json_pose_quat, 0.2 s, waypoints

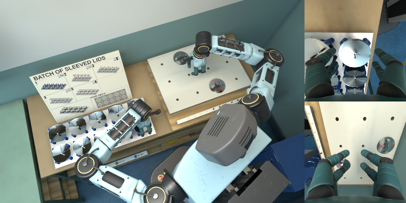R 398 -300 1005, 0 0 -100, 94 -35 0, 25, tips 18 -21 131, 19 21 131, -19 21 131, -19 -21 131. L 377 59 893, 0 1 -100, -93 37 0, 89, tips 19 52 131, 19 -52 131, -19 -53 131, -19 52 131. Base. Camera 102 237 2057, 27 -24 -93, -66 -75 0
{"right": {"position": [0.398, -0.300, 1.005], "rotation": [0.001, -0.823, -0.568, 0.000], "gripper": 0.025, "thumb": [0.018, -0.021, 0.131], "index": [0.019, 0.021, 0.131], "middle": [-0.019, 0.021, 0.131], "ring": [-0.019, -0.021, 0.131]}, "left": {"position": [0.377, 0.059, 0.893], "rotation": [0.003, -0.561, 0.828, 0.004], "gripper": 0.089, "thumb": [0.019, 0.052, 0.131], "index": [0.019, -0.052, 0.131], "middle": [-0.019, -0.053, 0.131], "ring": [-0.019, 0.052, 0.131]}, "base": [0.000, 0.000, 0.000]}

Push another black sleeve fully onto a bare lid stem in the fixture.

{"right": {"position": [0.398, -0.301, 1.006], "rotation": [0.006, -0.822, -0.570, -0.002], "gripper": 0.026, "thumb": [0.019, -0.021, 0.131], "middle": [-0.019, 0.021, 0.132]}, "left": {"position": [0.376, 0.060, 0.930], "rotation": [0.003, -0.561, 0.828, 0.005], "thumb": [0.019, 0.053, 0.131], "ring": [-0.019, 0.054, 0.131]}}
